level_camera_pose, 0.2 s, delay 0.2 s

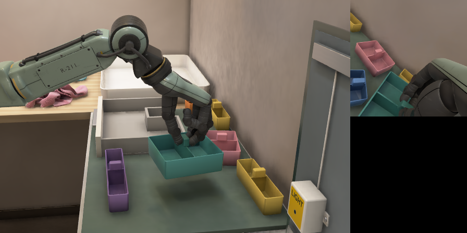R 26 378 839, 0 100 0, 95 0 32, 8, tips 19 42 149, 30 69 150, 8 70 150, -13 49 71. Base. Camera 528, 0 37 93, 100 -1 0
R507595460500600500595500532008t500500500i500500500m500500500r500500500 B500500500

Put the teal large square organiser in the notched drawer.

R503592474501600501582498558000t502523491i498487495m499489495r500501497
